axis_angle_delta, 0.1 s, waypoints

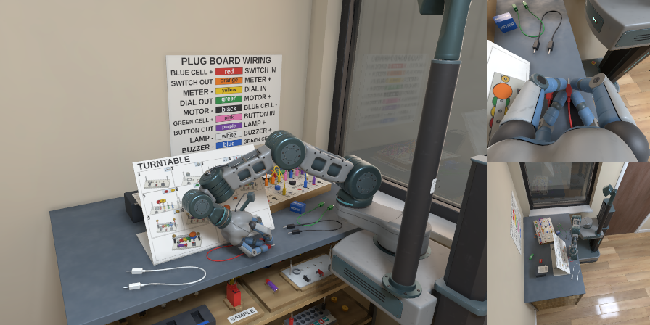R 302 322 27, -14 -78 -62, -62 55 -56, 17, tips 0 -18 158, 18 0 157, 0 18 157, -17 0 157. Base. Camera -468 866 610, 81 -49 -33, -51 -86 2

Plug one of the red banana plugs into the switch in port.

position: -0.5 -1.5 8.2; rotation: 0.94 -0.28 -0.19 16.9; gripper: 0.2; thumb: 0.0 0.0 0.0; index: 0.0 0.0 0.0; middle: 0.0 -1.5 -0.7; ring: 1.6 0.0 -0.8
base: 0.0 0.0 0.0
